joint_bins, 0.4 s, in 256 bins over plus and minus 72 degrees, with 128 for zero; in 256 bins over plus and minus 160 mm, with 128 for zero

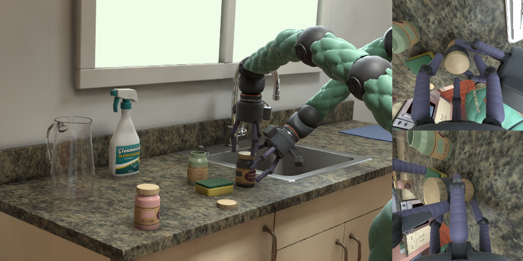R joints 6 37 24 81 59 32 -93, 652 -51 49, 34 68 -64, 63 -68 -38, 68. L joints -20 58 9 52 -20 70 -151, 660 -35 109, 0 0 -100, 0 -100 0, 68. Torso joints 268. Camera -488 1496 511, 65 -74 -18, -74 -67 5

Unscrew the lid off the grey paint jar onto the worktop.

128 128 128 128 128 128 128 146 128 129 128 128 128 128 128 71 128
